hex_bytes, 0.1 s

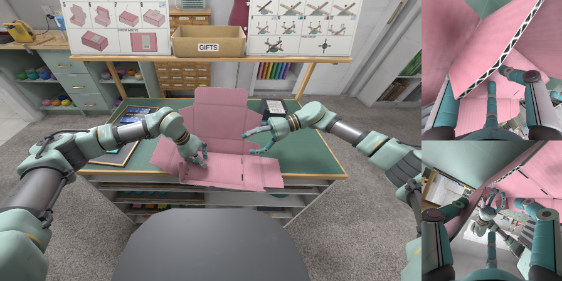R 145 436 428, -89 45 -4, 2 -4 -100, 89, tips 0 -54 147, 45 26 147, -45 26 146. L -37 528 390, 40 91 4, 47 -25 85, 25, tips 0 23 147, 13 -8 142, -20 -11 146. Base. Head 0 46. Camera 545, 0 72 69, 100 0 0

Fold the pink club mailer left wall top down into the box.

84A82581F83F7DC7ED62C8008127FE800800800800800800800800800800800800959800800800800800800800800800800800800800800
